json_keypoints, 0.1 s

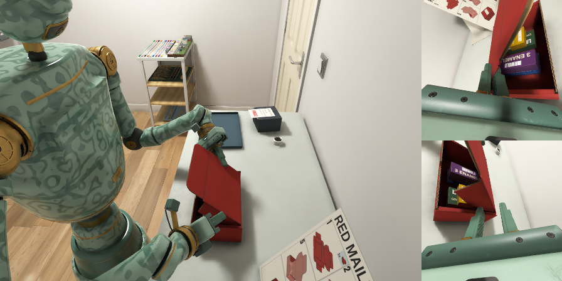R 484 -144 979, 45 78 -44, 68 2 73, 30. L 486 89 966, 46 -78 -42, -67 0 -74, 5. Base. Camera 529 -556 1552, -10 79 -60, 99 11 -3
{"right": {"points": [430.1, -237.7, 1031.2, 467.0, -144.6, 960.5, 501.0, -143.8, 996.9]}, "left": {"points": [430.5, 183.0, 1016.2, 477.3, 89.3, 956.3, 494.3, 89.2, 975.1]}, "base": [0.0, 0.0, 0.000]}

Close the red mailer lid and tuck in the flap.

{"right": {"points": [429.1, -252.2, 1061.9, 461.9, -167.2, 979.3, 502.3, -165.6, 1014.4]}, "left": {"points": [430.0, 183.5, 1014.5, 478.7, 89.2, 957.7, 492.1, 89.2, 972.6]}, "base": [0.0, 0.2, 0.001]}
